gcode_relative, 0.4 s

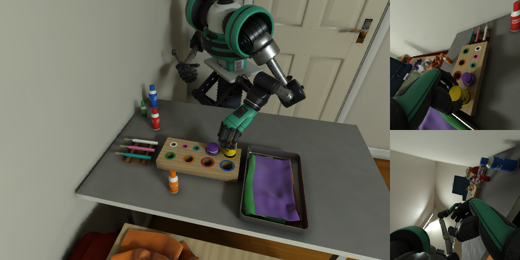R 215 54 165, -39 78 48, 85 51 -14, 18, tips 15 30 125, 21 63 125, 4 63 125, -13 63 121, -28 66 110. L 299 504 95, 0 1 -100, -99 -11 -1, 34, tips 15 -23 124, 21 -72 125, 4 -73 125, -13 -67 122, -28 -69 110. Base. Camera 685 1016 630, -35 -71 -61, -90 43 1

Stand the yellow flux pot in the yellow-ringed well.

T2 G91 G1 X-0.2 Y0.6 Z-7.3 A0.0 B0.0 C0.0 S19.2
